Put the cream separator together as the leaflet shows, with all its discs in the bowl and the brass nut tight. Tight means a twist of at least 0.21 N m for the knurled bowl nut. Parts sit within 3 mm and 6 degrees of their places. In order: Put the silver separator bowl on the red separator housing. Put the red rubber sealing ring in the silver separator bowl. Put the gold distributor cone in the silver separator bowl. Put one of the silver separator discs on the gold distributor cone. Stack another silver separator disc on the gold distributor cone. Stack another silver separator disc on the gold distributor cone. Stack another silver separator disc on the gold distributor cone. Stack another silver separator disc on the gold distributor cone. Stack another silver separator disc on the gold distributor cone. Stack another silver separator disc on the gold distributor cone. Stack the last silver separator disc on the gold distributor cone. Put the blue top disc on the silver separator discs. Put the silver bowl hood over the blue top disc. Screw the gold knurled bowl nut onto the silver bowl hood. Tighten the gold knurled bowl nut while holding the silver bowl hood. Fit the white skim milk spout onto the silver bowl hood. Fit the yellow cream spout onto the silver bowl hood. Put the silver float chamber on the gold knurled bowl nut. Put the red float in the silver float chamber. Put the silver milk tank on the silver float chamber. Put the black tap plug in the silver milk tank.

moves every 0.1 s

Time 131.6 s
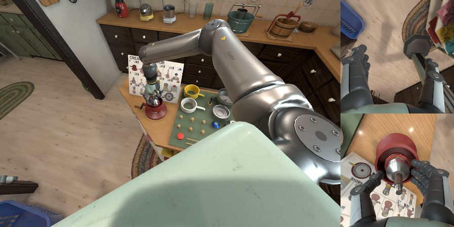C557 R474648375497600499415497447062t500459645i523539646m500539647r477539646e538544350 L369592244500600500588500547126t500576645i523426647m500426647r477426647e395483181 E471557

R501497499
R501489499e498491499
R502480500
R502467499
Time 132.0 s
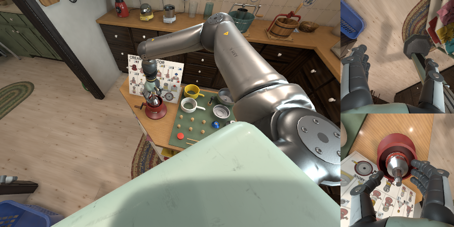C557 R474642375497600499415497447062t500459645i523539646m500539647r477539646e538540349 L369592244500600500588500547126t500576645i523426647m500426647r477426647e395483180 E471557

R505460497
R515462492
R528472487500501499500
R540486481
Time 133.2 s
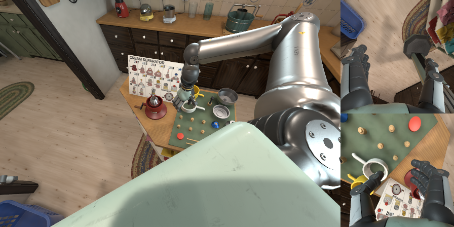C557 R524637351498600500413498451062t500459645i523539646m500539647r477539646e590537341 L369592245500600500588500548126t500576645i523426647m500426647r477426647e394483181 E471557

R548514476500501499500e541510477
R547513476500502499500
R548513476
R548513477
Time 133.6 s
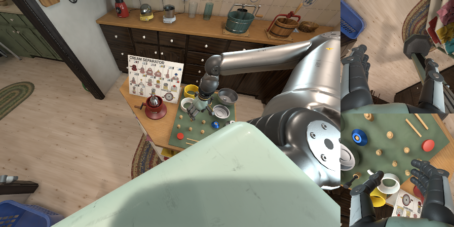C557 R545643341499600500412499453062t500459645i523539646m500539647r477539646e609543328 L369592245500600500588500548126t500576645i523426647m500426647r477426647e394483181 E471557

R547513477500501500500
R547513476500502499500
R547513476e534516450
R547513476500501499500e530508447
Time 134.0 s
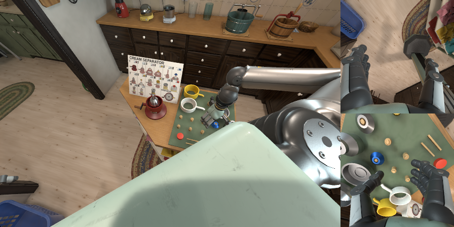C557 R565650331499600500411499454062t500459645i523539646m500539647r477539646e626552307 L369592245500600500588500548126t500576645i523426647m500426647r477426647e394484181 E471557

R548513477e526502444
R549513477501501499500e522500441
R546513477
R544516478500501500500
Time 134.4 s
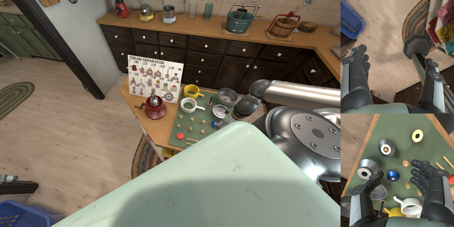C557 R586656321500600500411500455062t500459645i523539646m500539647r477539646e635552281 L369592245500600500588500548126t500576645i523426647m500426647r477426647e394484182 E471557

R539519481500501500500
R526520487e503501475
R513519493
R505512498
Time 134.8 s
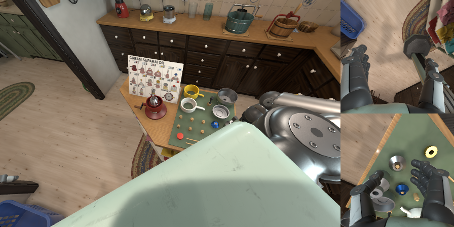C557 R596664316500600500410500456062t500459645i523539646m500539647r477539646e637552270 L368592245500600500588500548126t500576645i523426647m500426647r477426647e394484182 E471557

hold
hold
hold
R500499498
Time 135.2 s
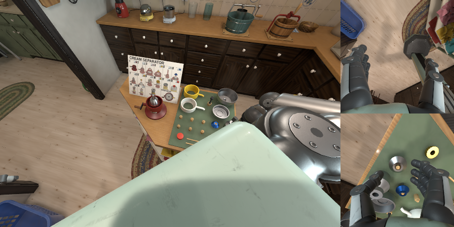C557 R596664316500600500410500456062t500459645i523539646m500539647r477539646e637552270 L368592245500600500588500548126t500576645i523426647m500426647r477426647e394484182 E471557

hold
R499499499
hold
R499500499
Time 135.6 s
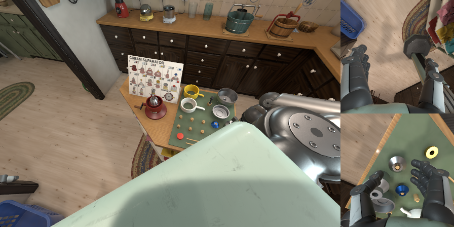C557 R595664316500600500410500456062t500459645i523539646m500539647r477539646e637552270 L368592245500600500588500548126t500576645i523426647m500426647r477426647e394484182 E471557

hold
hold
R500499499
R501502499
R501508499500501501500
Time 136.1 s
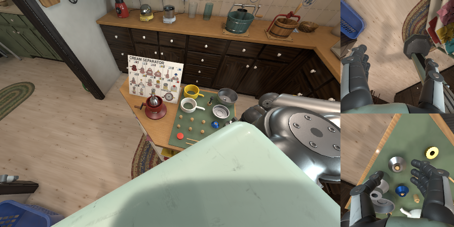C557 R596665316500600500410500456062t500459645i523539646m500539647r477539646e637552271 L368592245500600500588500548126t500576645i523426647m500426647r477426647e394484182 E471557

R501515499
R501520499
R501519500
R500515499e498497516
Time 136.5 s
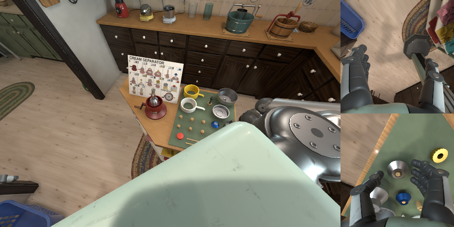C557 R596674316500600500410500457062t500459645i523539646m500539647r477539646e636553275 L368592245500600500588500547126t500576645i523426647m500426647r477426647e394484182 E471557

R500510499e498495514
R500504498e498499506
R500500499500500501500
hold
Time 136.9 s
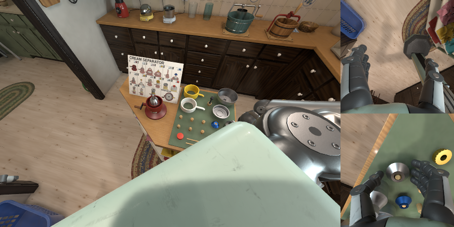C557 R596675316499600500410499456062t500459645i523539646m500539647r477539646e636552279 L369592245500600500588500548126t500576645i523426647m500426647r477426647e394484182 E471557

hold
Rt500503500i500497501m500496500r500497501
Rt500505500i500495501m500495500r500495501
Ri500495500m500495500r500495500
Rt500505500i500495500m500495500r500495500
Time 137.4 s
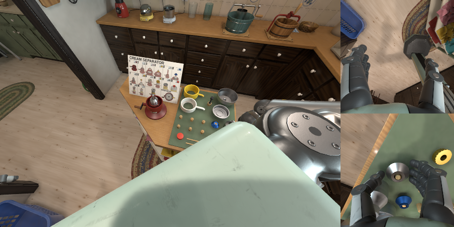C557 R596676316499600500410499456055t500463645i523535647m500535647r477535647e636552278 L368592245500600500588500548126t500576645i523426647m500426647r477426647e394484182 E471557

Rt500505500i500495500m500495500r500495500
Rt500503500i500498500m500499500r500499500
Rt500506498i500498499m500497499r500498499
Rt500508498i500498499m500496499r500498499
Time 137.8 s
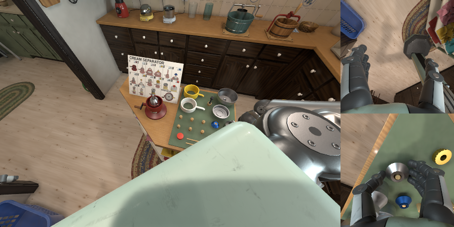C557 R596675316499600500410499456051t500466645i523531647m500534647r477531647e636552279 L368592245500600500588500548126t500576645i523426647m500426647r477426647e394484182 E471557

Rt500507498m500495499
Rt500506499i500497500m500492499r500497500
Rm500491499
hold
Rt500507499m500491499r500498500
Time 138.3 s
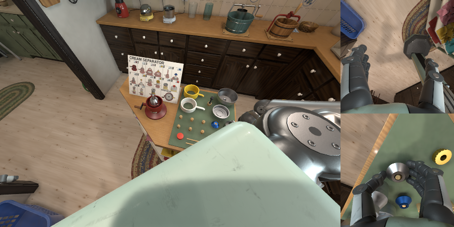C557 R596676316499600500410499456049t500467644i523527646m500534647r477528646e636552279 L368592245500600500588500548126t500576645i523426647m500426647r477426647e394484182 E471557

R500494499i500499500
R500485499e500491497
R498475499e501486494
R495466501t500506499m500492499e501490488
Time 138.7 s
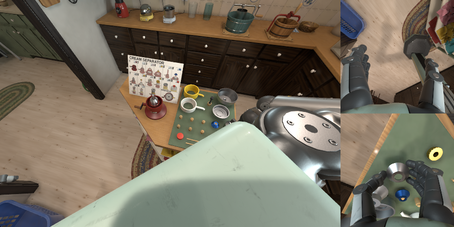C557 R595668316499600500410499456049t500468645i523527646m500534647r477528646e636549276 L368592245500600500588500548126t500576645i523426647m500426647r477426647e394484182 E471557

R485465507e501496497
R470473514t500505500e497502521
R458480519e491506542
R454483522r500499500e487506551
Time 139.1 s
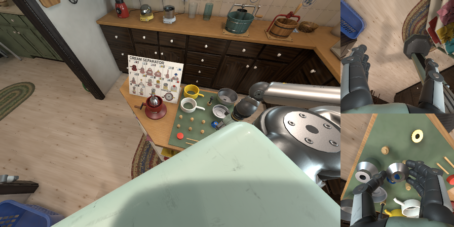C557 R581656323499600500410499457049t500467645i523527646m500534647r477528646e635549284 L368592245500600500588500548126t500576645i523426647m500426647r477426647e394484182 E471557

R453485523t500505499i500501500m500494499e482507554
R453485522t500504499
R454484521t500503499r500501500
R453484520i500501500m500495499
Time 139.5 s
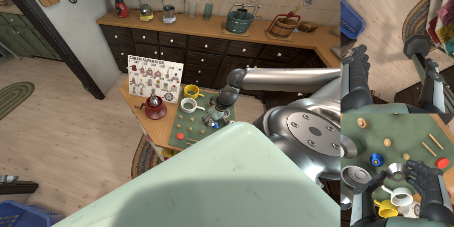C557 R561650333499600500410499457050t500467645i523528646m500534647r477528646e626551306 L369592245500600500588500547126t500576645i523426647m500426647r477426647e394484182 E471557

R453484521m500493499
R454484522t500505499i500499500r500499500
R454484522t500507499m500492499r500498500e459492545
R454485522500500500500i500498500
